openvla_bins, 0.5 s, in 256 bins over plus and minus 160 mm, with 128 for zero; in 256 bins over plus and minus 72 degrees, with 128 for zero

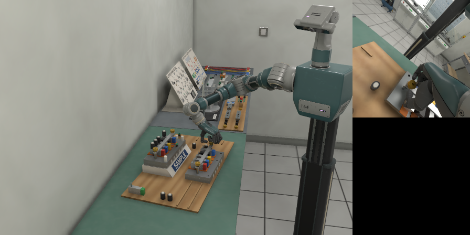R 181 140 1965, 0 93 37, 98 7 -17, 18, tips 17 23 106, 17 70 108, 6 43 74, -10 41 66, -22 39 59. Base. Camera 959, -1 -93 -38

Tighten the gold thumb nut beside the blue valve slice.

129 129 128 127 106 119 29 129 131 128 129 126 128 128 128 128 128 128 128 128 128 128 128 128 128
